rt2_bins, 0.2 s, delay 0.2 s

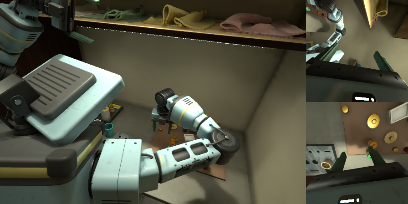R 412 -384 130, 0 1 -100, -16 -99 -1, 68. L 355 -129 647, -22 -92 -32, -4 -31 95, 110. Base. Camera -203 -317 734, 82 -2 -57, 0 -100 3

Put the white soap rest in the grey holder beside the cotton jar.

0 137 92 125 128 129 138 97 128 128 128 128 128 128 0 128 128 128
